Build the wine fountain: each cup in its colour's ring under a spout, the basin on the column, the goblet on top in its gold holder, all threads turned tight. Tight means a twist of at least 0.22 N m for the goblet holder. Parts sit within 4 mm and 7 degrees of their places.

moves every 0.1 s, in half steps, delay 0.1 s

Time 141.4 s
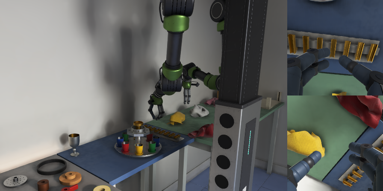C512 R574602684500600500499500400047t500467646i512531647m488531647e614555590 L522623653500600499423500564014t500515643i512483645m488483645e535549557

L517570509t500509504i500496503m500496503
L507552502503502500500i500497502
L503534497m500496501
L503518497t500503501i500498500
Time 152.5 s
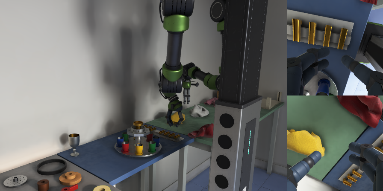C512 R574602684500600500499500400047t500467646i512531647m488531647e614555590 L551628629499600500580501439020t500519646i512482647m488482647e535550555

L523556501
L509540497501506499500
L503524497
L501512499
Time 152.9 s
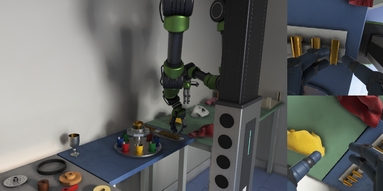C512 R574602684500600500499500400047t500467646i512531647m488531647e614555590 L556638630500600500575500434020t500519646i512482647m488482647e537547562

hold
hold
hold
L499510499
L497522497
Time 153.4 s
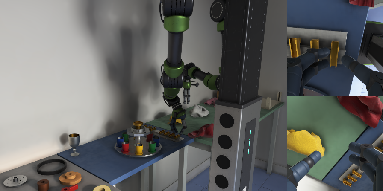C512 R574602684500600500499500400047t500467646i512531647m488531647e614555590 L556639630500600500575500434020t500519646i512482647m488482647e538546564

L497528497500498500500
L499524499
L500516497
hold
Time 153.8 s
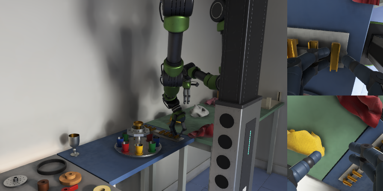C512 R574602684500600500499500400047t500467646i512531647m488531647e614555590 L555643630500600500575500434020t500519646i512482647m488482647e538544567

hold
Lt500496500i500505500m500504500
Lt500495500m500505500
Li500505500m500505500
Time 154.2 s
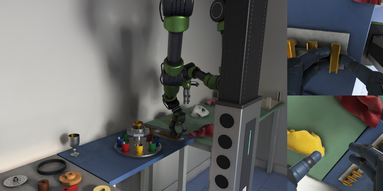C512 R574602684500600500499500400047t500467646i512531647m488531647e614555590 L555644630500600500575500434017t500518645i512484647m488483647e538544568

Lt500495500i500506500m500505500
Lt500499500i500506500m500503500
Lt500496498i500503498m500503498
Lt500491496i500506497m500506497
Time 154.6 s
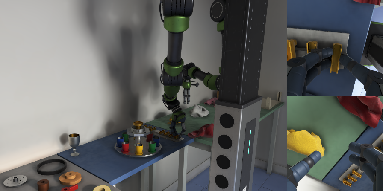C512 R574602684500600500499500400047t500467646i512531647m488531647e614555590 L555644630500600500575500434012t500516646i512488648m488487647e538544568

Lt500487494i500508495m500508496
Lt500488495i500508496
Lt500489496
hold
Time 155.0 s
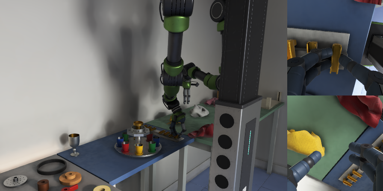C512 R574602684500600500499500400047t500467646i512531647m488531647e614555590 L555644630500600500575500434010t500515644i512488646m488487646e538544568

Li500509497
hold
hold
hold
L499490499
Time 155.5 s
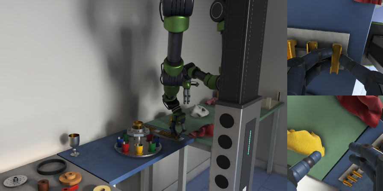C512 R574602684500600500499500400047t500467646i512531647m488531647e614555590 L555644630500600500575500434010t500515644i512488646m488487646e538544568

L499478499
L496456501500494500500
L489438503500482500500
L464420506500462500500
